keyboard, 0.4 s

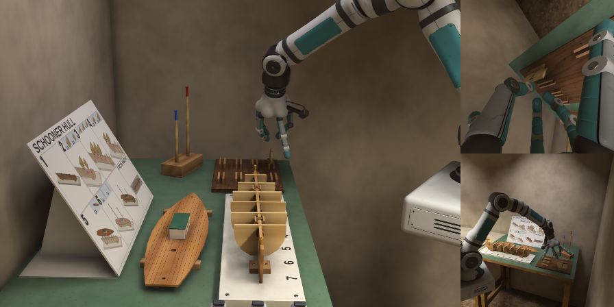R 127 393 1526, 0 92 40, -100 0 1, 20, tips 0 -18 147, 113 -37 129, 11 14 147, -10 14 147, -111 -36 131. Base. Camera 517, 0 28 96, 100 -1 0

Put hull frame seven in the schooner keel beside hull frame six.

> d1 f4 w10 e1
